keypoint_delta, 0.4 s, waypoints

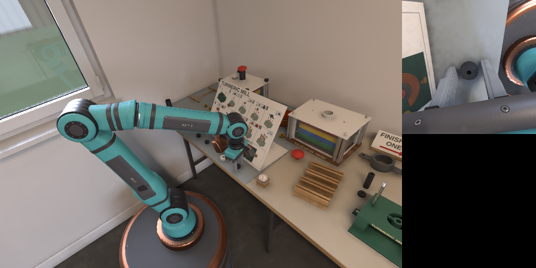R 54 738 703, 0 100 0, -65 0 -76, 36. Base. Camera 754, -9 60 79, 99 15 0

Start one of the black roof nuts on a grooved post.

R500500500493500491508500508 B500500500
